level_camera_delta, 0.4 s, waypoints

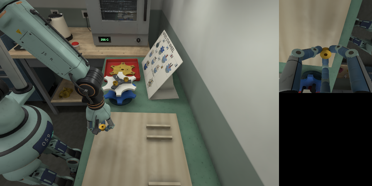R -143 534 334, 0 100 0, -93 0 38, 21, tips 0 -18 145, 17 9 146, -16 9 146. Base. Camera 631, 2 70 72, 100 -3 0

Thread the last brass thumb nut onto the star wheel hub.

R506424569500486501486t500511495i483491491m516491492 B500500500
